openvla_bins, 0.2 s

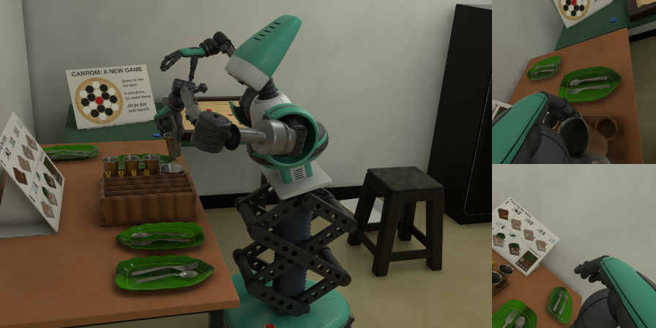R -262 -341 2124, -47 87 15, -79 -34 -50, 96, tips 15 -12 123, 21 106 124, 4 106 125, -13 107 122, -28 104 102. L -258 -97 1951, 5 92 39, 73 23 -65, 49, tips 15 -13 124, 24 -76 125, 6 -77 125, -10 -43 56, -22 -41 51. Base. Camera 816, 4 -93 -36

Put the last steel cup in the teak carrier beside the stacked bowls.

128 128 128 128 128 128 255 128 128 128 128 128 128 128 128 128 128 128 128 128 128 128 124 140 162 124 131 142 90 128 128 128 128 128 128 128 128 128 128 128 128 128 128 128 128 128 128
